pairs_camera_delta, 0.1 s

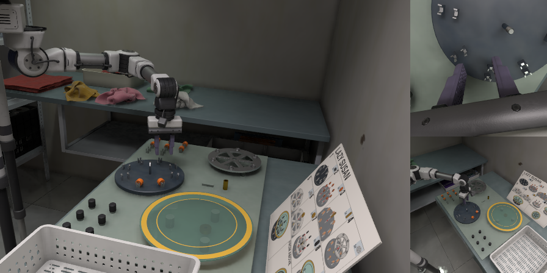R -143 50 1169, -7 93 36, -97 3 -25, 37. Base. Camera 579, 7 -93 -36

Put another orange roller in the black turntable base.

position x=-3 y=-19 z=+48 rotation rx=-0.1 ry=+5.3 rz=+2.0
